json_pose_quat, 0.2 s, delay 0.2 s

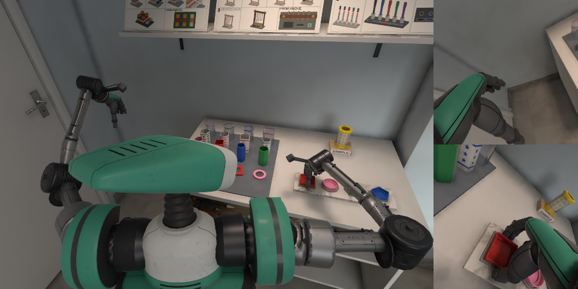R 508 -463 32, 0 0 -100, 95 -32 0, 66, tips 14 6 125, 24 87 126, 6 87 126, -10 42 58, -22 41 52. L 669 328 286, 0 0 -100, -100 0 0, 96, tips 15 12 123, 21 -106 124, 4 -106 125, -13 -107 122, -28 -104 102. Base. Camera -237 -103 784, 81 2 -59, -1 -100 -5
{"right": {"position": [0.508, -0.463, 0.032], "rotation": [0.001, -0.811, -0.585, 0.001], "gripper": 0.066, "thumb": [0.014, 0.006, 0.125], "index": [0.024, 0.087, 0.126], "middle": [0.006, 0.087, 0.126], "ring": [-0.010, 0.042, 0.058], "little": [-0.022, 0.041, 0.052]}, "left": {"position": [0.669, 0.328, 0.286], "rotation": [0.001, 0.706, -0.708, -0.001], "gripper": 0.096, "thumb": [0.015, 0.012, 0.123], "index": [0.021, -0.106, 0.124], "middle": [0.004, -0.106, 0.125], "ring": [-0.013, -0.107, 0.122], "little": [-0.028, -0.104, 0.102]}, "base": [0.000, 0.000, 0.000]}

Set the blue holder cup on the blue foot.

{"right": {"position": [0.508, -0.461, 0.041], "rotation": [0.002, -0.811, -0.585, 0.002], "gripper": 0.070, "thumb": [0.015, 0.004, 0.125], "index": [0.024, 0.089, 0.125], "middle": [0.006, 0.090, 0.126], "ring": [-0.010, 0.041, 0.063], "little": [-0.021, 0.039, 0.057]}}
